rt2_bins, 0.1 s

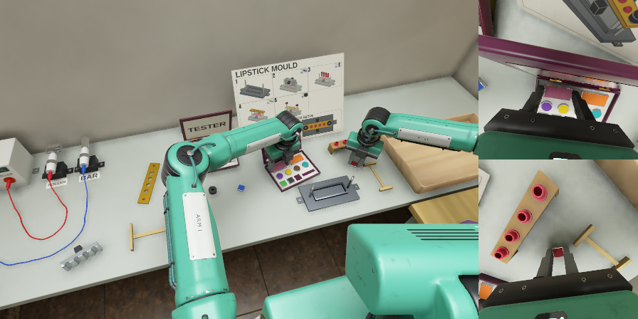R 583 -348 18, 1 1 -100, -65 -76 -1, 21. L 636 -74 20, 1 1 -100, 23 -97 -1, 59. Base. Camera 56 218 886, 59 -15 -80, -25 -97 0

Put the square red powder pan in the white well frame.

0 128 133 134 128 128 132 215 127 129 134 128 128 130 191 128 128 128
